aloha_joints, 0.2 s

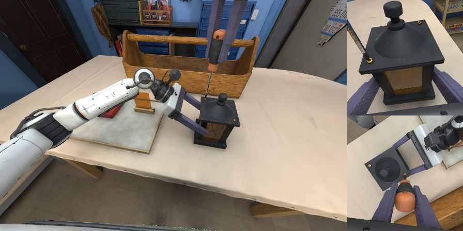R joints 130 11 -106 57 -53 106 -87, 499 -90 302, -1 0 -100, 73 68 -1, 33. L joints 66 26 -64 93 -76 62 -43, 451 -93 83, -11 -81 -57, -99 14 0, 102. Torso joints 397. Base. Camera 151 5 417, 69 4 -72, 6 -100 0
[1.145, 0.446, -1.116, 1.623, -1.334, 1.077, -0.749, 0.80, 2.274, 0.195, -1.843, 0.993, -0.924, 1.855, -1.525, 0.26, 0.397, 0.000, 0.000, 0.000]

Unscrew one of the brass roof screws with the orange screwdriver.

[1.147, 0.447, -1.115, 1.624, -1.333, 1.076, -0.747, 0.69, 2.306, 0.194, -1.901, 1.008, -0.876, 1.825, -1.033, 0.00, 0.398, 0.000, 0.000, 0.000]
